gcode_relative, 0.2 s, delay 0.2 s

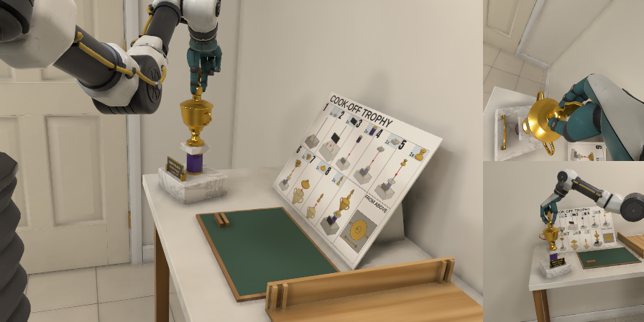R 676 -330 276, 0 0 -100, 100 1 0, 17, tips 23 31 125, 17 67 125, 2 60 125, -10 42 62, -21 40 55. Base. Camera -458 -440 498, 94 -1 -34, 1 -100 6

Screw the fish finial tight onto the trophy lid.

G91 G1 X0.0 Y0.0 Z0.0 A0.0 B0.0 C0.0 S28.4
M100 (thumb) -8.4 -0.7 0.0
M100 (index) 7.9 -2.6 0.1
M100 (middle) 6.2 5.4 0.1
